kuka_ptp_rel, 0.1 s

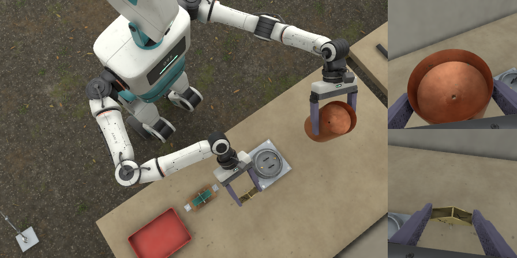R joints 93 30 -85 93 -137 83 79, 679 -172 933, 76 -18 -62, -26 -97 -4, 79. L joints 85 24 -36 58 -114 78 -14, 742 184 1049, 64 -45 -62, -58 -82 0, 115. Torso joints 221. Base. Camera 522 -301 1927, -15 19 -97, 76 65 0

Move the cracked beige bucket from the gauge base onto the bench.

R: PTP_REL {A1 -1.05, A2 1.64, A3 -0.42, A4 0.50, A5 -0.70, A6 -1.26, A7 -0.39}
R: GRIP(77.0)
L: GRIP(102.0)
